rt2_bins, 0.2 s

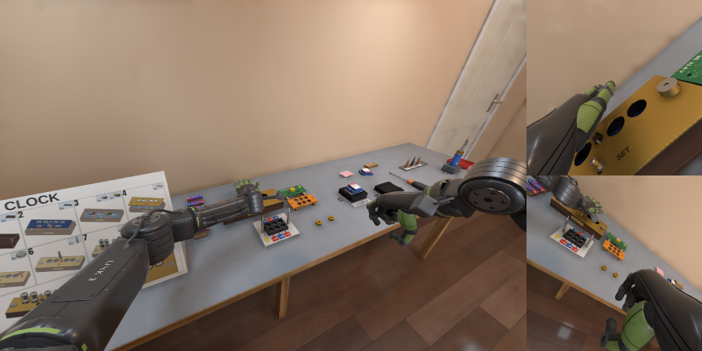R 477 -198 979, -1 -1 -100, 86 51 -1, 17, tips 17 24 106, 17 70 108, 6 44 74, -10 41 66, -22 39 60. L 725 208 808, 36 16 -92, -83 -39 -40, 30, tips 56 -104 74, 27 -143 97, 4 -154 102, -17 -145 97, -40 -123 85. Base. Camera 104 17 1328, 84 18 -51, 21 -98 0

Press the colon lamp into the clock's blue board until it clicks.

0 128 128 128 128 128 128 208 128 128 128 128 128 128 128 128 128 128 128 128 128 128 128 128 129 129 128 128 128 178 128 128 128 128 128 128 128 128 128 128 128 128 128 128 128 128 128 128
